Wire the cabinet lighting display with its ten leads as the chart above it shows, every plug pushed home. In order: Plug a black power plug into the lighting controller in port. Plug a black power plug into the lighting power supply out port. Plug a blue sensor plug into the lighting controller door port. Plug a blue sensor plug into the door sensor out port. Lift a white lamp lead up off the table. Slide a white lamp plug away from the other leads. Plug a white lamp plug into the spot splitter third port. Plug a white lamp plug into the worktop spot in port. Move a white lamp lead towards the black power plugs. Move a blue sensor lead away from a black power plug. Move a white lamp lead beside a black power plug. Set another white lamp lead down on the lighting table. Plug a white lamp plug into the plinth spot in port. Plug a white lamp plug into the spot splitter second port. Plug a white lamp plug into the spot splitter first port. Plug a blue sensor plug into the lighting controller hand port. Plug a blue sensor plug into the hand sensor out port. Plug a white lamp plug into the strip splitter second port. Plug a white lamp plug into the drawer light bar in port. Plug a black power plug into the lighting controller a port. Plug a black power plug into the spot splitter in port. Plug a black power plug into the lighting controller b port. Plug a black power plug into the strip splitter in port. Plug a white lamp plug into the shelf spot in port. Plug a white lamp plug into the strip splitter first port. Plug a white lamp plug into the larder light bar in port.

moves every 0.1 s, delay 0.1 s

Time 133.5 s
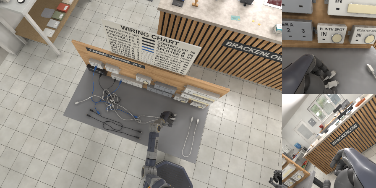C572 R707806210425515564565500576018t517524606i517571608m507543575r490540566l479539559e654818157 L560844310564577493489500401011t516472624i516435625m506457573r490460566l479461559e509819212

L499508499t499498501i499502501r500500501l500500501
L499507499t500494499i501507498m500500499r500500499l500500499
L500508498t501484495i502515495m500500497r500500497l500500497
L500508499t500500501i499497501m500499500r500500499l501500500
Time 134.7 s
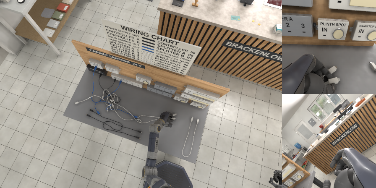C572 R707806210425514564565500576018t517524606i517571608m507543575r490540566l479539559e654818157 L560848310564577493490500401003t516467625i516441626m506457574r490460566l478461559e510819211

Lt499494498i501505498
Lt500485494i502513494m500500497r500500497l501500498
Lt501477490i504521490
Lt501475490i504522490m500500497r500500497l501500497
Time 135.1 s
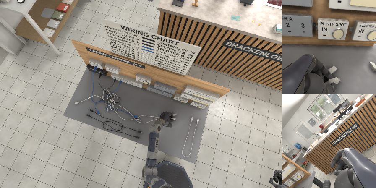C572 R707806210425514564565500576018t517524606i517571608m507543575r490540566l479539559e654818157 L560848310564577493490500401000t517465624i517442626m506456572r490460564l479461558e510820211

Li503523489m500500497r500500497
Lm500500497r500500497l501500498
Lm500500497r500500497l500500498
Lm500500497r500500497l500500498
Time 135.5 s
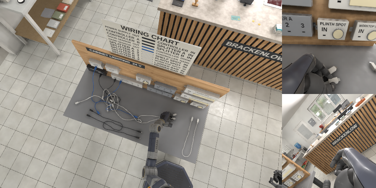C572 R707806210425514564565500576018t517524606i517571608m507543575r490540566l479539559e655818157 L560848310564577493490500401000t516464624i516443625m506456568r490460561l479461555e510820211

L499499499t502475490i505524489m500500497l500500498
L499492499500499500500t502474489i505525488m500500497r500499497l500499498
L499484499500496500500t501477491i504522490m500500497l500499498
L498480498500490500500t501485495i503515495m500500497l500499498
L499480497500485500500t501488496i502512496m500499498r500499498
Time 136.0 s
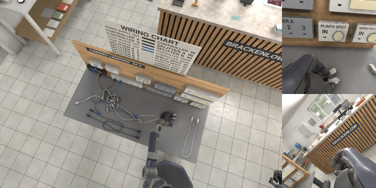C572 R707806210425515564565500576018t517524606i517571608m507543575r490540566l479539559e654818157 L560844310564577496495500400000t515464624i517442625m507456565r490459558l479460552e511820209

L499480498500483500500m500499498l500499499
L499480500500482500500t502485495i501515494r499499499
L496484505500482500500t503482494i502518493r499498499e503501497
L493488509500482500500t503485495i502515494l500499500e501500502
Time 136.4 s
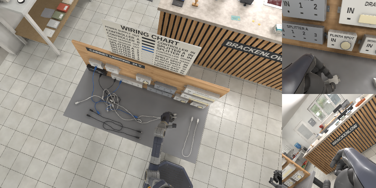C572 R707806210425514564565500576018t517524606i517571608m507543575r490540566l479539559e654818157 L560835310563577513521500402001t515464624i516442626m507455562r490458556l478459551e514822205

L490491513501482500500t503487496i502513495e502499505
L490493514500482500500t502488496i502512496e502499508
L490494514500481500500e502498510
L490496514500481500500e502498511
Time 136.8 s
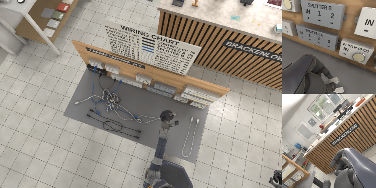C572 R707806210425514564565500576018t517524606i517571608m507543575r490540566l479539559e654818157 L556832317557577530547500412001t516465624i516442626m507455562r490457556l478458551e515821209

L490497514500482500500e502497513
L490497514500482500500e502496516
L491497515500482500500
L491497515501481500500
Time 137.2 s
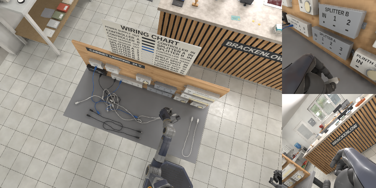C572 R707806210425514564565500576018t517524606i517571608m507543575r490540566l479539559e654818157 L551831324546577544569500428001t516464624i516442626m507455562r490457556l478458551e516819215

L492497515501481500500
L493498516500482499500
L495498517500482499500
L497499518500482500500
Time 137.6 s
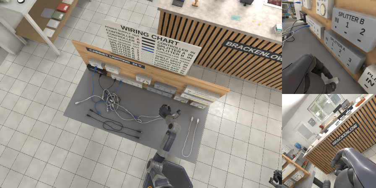C572 R707806210425514564565500576018t517524606i517571608m507543575r490540566l479539559e654818157 L548830332532576556587500450001t516464624i516442626m507455562r490457556l478458551e520816225

L500500518500486500500
L502500518500490500500
L503500515
L503500511
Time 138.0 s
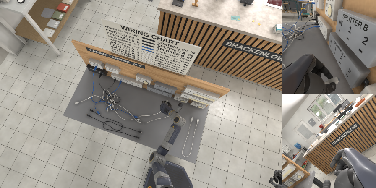C572 R707806210425514564565500576018t517524606i517571608m507543575r490540566l479539559e654818157 L548830340521577561595500468001t516464624i516442626m507455562r490457556l478458551e524810235

L501500506500500500500
hold
hold
hold
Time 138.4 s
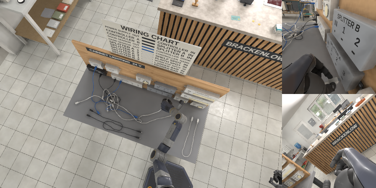C572 R707806210425514564565500576018t517524606i517571608m507543575r490540566l479539559e654818157 L549830343521577561595500468001t516464624i516442626m507455562r490457556l478458551e525809237

L499500502
L498500505
L499500505
L500500503
L500499502
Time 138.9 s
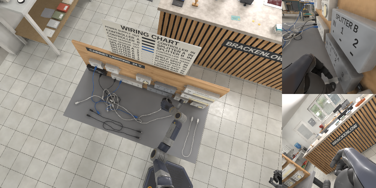C572 R707806210425514564565500576018t517524606i517571608m507543575r490540566l479539559e654818157 L549830345521577561595500468001t516464624i516442626m507455562r490457556l478458551e525808238

hold
L500499501
L501500502500499500500
L502500503t502487496i502515495
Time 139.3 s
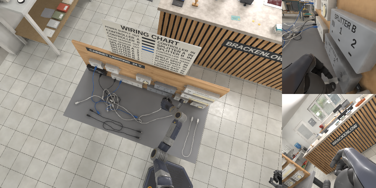C572 R707806210425514564565500576018t517524606i517571608m507543575r490540566l479539559e654818157 L549830345521577561595500468001t515464624i516442626m507455562r490457556l478458551e526807239

L502499503500499500500t503484494i503517493
Lt504482494i504520492
Lt504479492i504522490
Lt505477491i504525489
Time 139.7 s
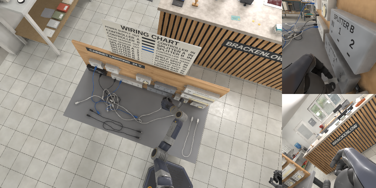C572 R707806210425514564565500576018t517524606i517571608m507543575r490540566l479539559e654818157 L549830346519577561595500470000t515464624i518442626m507455562r490457556l478458551e527806240

Lt505475489i502528486
Lt506475489
Lt507475489i503527487
L503500501501500500500i504526487
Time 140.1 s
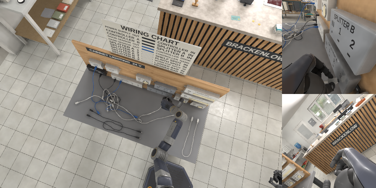C572 R707806210425514564565500576018t517524606i517571608m507543575r490540566l479539559e654818157 L549830346519577561595500470000t514463624i517442626m507455562r490457556l478458551e527806240

L504501501501496499500
L505501500501493499500
L504500500501494500500
hold
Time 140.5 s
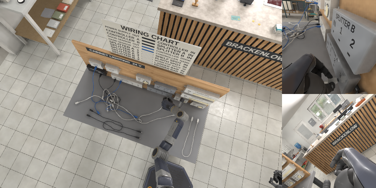C572 R707806210425514564565500576018t517524606i517571608m507543575r490540566l479539559e654818157 L550830346515576563597500476000t515463624i516441625m507455562r490457556l478458551e529805241

hold
hold
L501500504500502499500
L501500505500504499500t506476490i505526488
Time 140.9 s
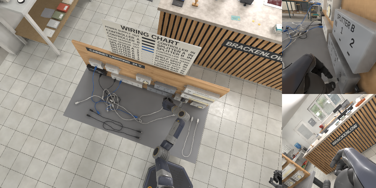C572 R707806210425514564565500576018t517524606i517571608m507543575r490540566l479539559e655818157 L550830346514576563597500477000t515463624i516441625m507455562r490457556l478458551e529805241

L502500506
L503501506501501500500
L504500505501500500500
hold
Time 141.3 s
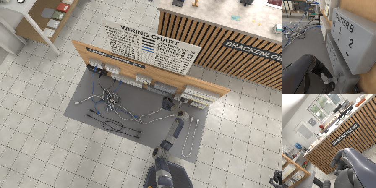C572 R707806209425514564565500576018t517524606i517571608m507543575r490540566l479539559e655818157 L550830346516576563597500475000t515463624i516441625m507455562r490457556l478458551e529805242

hold
hold
hold
L502499505500503500500t508472487i506531484e497497503
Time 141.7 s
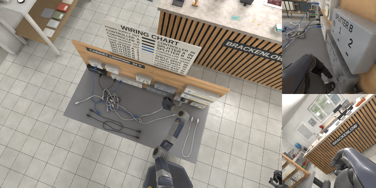C572 R707806209425514564565500576018t517524606i517571608m507543575r490540566l479539559e655818157 L550830346515576563597500476000t515463624i516441625m507455562r490457556l478458551e529805242

L502498505500504500500e495497503
L503500506i507532484
L504503506t508471486i506531484
L504501505
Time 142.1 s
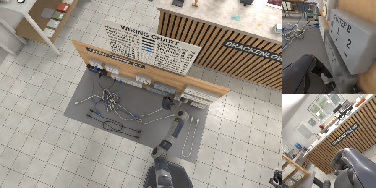C572 R707806210425514564565500576018t517524606i517571608m507543575r490540566l479539559e655818157 L550831347517577562596500473000t515463624i516441625m507455562r490457556l478458551e528804242

L504498504
L504499505
L504501505
L504501505
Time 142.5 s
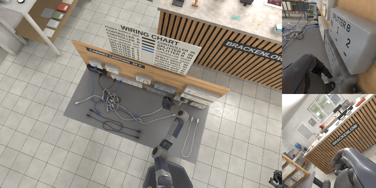C572 R707806209425514564565500576018t517524606i517571608m507543575r490540566l479539559e655818157 L550830347517577562596500473000t515462624i516441625m507455562r490457556l478458551e528804242

L504500506
hold
hold
L502499504
L501499502t507478491i505524489
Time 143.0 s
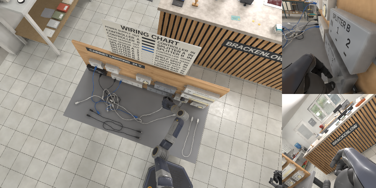C572 R707806209425514564565500576018t517524606i517571608m507543575r490540566l479539559e654818157 L550830347517577562596500473000t515462624i516441625m507455562r490457556l478458551e528804242

L500499501t502492498i501509498
L499499500t500501500i500499500
Lt500502500i500498500
L499498498t500499499i500501499
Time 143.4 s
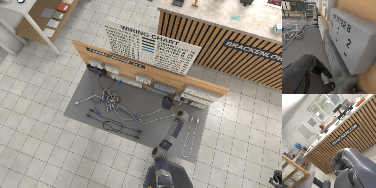C572 R707806210425514564565500576018t517524606i517571608m507543575r490540566l479539559e655818157 L550830347518577562596500472002t514464624i515439626m507455562r490457556l478458551e527805242

L496492489t501500500i500501500
L492486480t501506500i500496500m500500501r500501501l500500501
L489486475500506500500t501514500i500489499m500501505r500502504l501502503
L489490474500512500500t500512500i500491499m500503506l501503504
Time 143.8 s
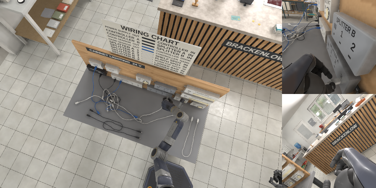C572 R707806210425514564565500576018t517524606i517571608m507543575r490540566l479539559e654818157 L548826342518576562596500471005t515467624i515437626m507455563r490458556l478458551e524809236

L494495475500516500500m500500506r500501506l500501503
L500499477500518500500m500500506l500501502
L506503479500519500500m500499506l500500502
L510506481500519500500t500500501r500500502
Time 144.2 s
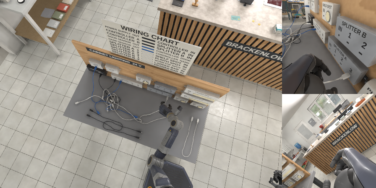C572 R707806210425514564565500576018t517524606i517571608m507543575r490540566l479539559e654818157 L547825331533577555586500448019t515477624i515429625m507456571r490459562l478460555e518817223

L512507482500519500500r500500502l501500502
L512508483500519500500r500500502
L513509485500519499500r500500502l500500502
L514510486500519499500l500500502e494504486
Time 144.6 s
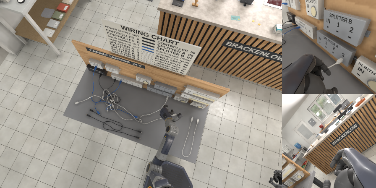C572 R707806210425514564565500576018t517524606i517571608m507543575r490540566l479539559e654818157 L553828323547577543567500426019t515477625i515429625m507456574r490459565l479461557e517820213

L513511486500519500500r500501501
L512512486500519500500
L512514488500519500500
L510517490500518500500
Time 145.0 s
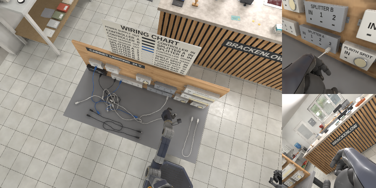C572 R707806210425514564565500576018t517524606i517571608m507543575r490540566l479539559e654818157 L560833317558577528543500410019t515477625i515429625m507456574r490460566l478461559e515821208

L505520494500515500500
L501519498500511500500
L499512499500506500500
hold
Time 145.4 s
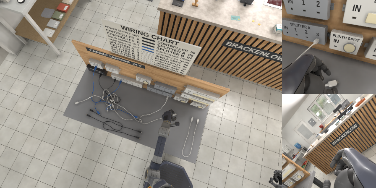C572 R707806210425515564565500576018t517524606i517571608m507543575r490540566l479539559e654818157 L563841314562577516524500403019t515477625i515429625m507456574r490460566l478461559e514821207

L499500499
hold
L499500500
L500503504
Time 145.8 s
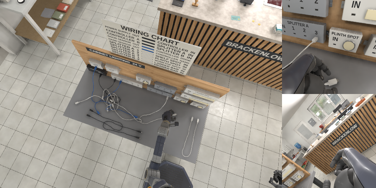C572 R707806210425514564565500576018t517524606i517571608m507543575r490540566l479539559e654818157 L563842314562577515524500403019t515477625i515429625m507456574r490460566l478461559e514821207

L501506507t500498500i500502501
L501509505500499500500t500493499i500504500
L500511502t500496500i500502500
L499510499t500496499i500504499
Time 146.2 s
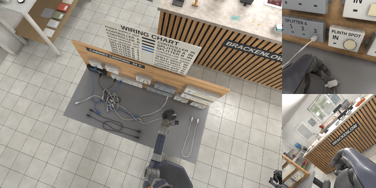C572 R707806210425515564565500576018t517524606i517571608m507543575r490540566l479539559e654818157 L563846317562577515524500403013t515472624i516432625m507456574r490460566l478461559e514821209

L499507499t501491498i501510498m500500498r500499498l501500499
L499504499t500498500i500501500m499500500r500499500l501500500
Lt500493498i500506498m500500499r500500498l500500499
Lt499506501i499496501m500500502r500500501l500500501
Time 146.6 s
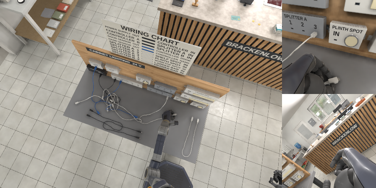C572 R707806210425514564565500576018t517524606i517571608m507543575r490540566l479539559e654818157 L563848317562577516524500403005t516467623i516437624m506456573r490459565l479461559e514821209

Lt499499501i499501501m500500501
hold
Li500503501
Lt500496500i501505500
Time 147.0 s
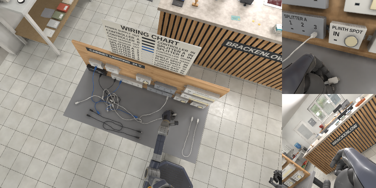C572 R707806210425514564565500576018t517524606i517571608m507543575r490540566l479539559e654818157 L563848317562577516524500403005t516467624i515437626m506456574r490459566l479461560e514821209

Lt500495500i501505500
Li501506500
Lt499496499i500505499
Lt500487495i502513495m500500498r500500498l500500498
